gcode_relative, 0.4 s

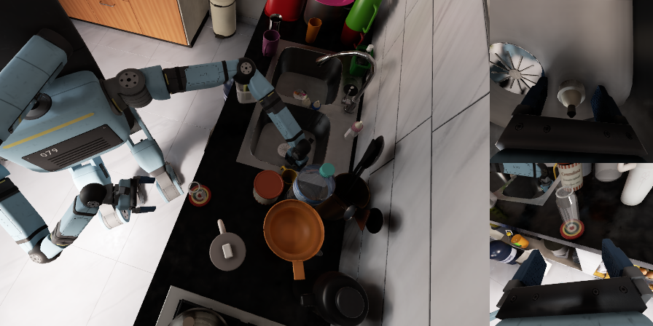R 418 181 1029, 28 84 -47, 95 -32 0, 94. L 475 808 750, 0 0 -100, 98 17 0, 74. Camera 768 356 1871, -33 19 -92, 47 88 1

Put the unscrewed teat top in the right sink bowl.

T2 G91 G1 X-1.6 Y-1.7 Z61.9 A2.3 B-1.8 C-0.1 S81.6
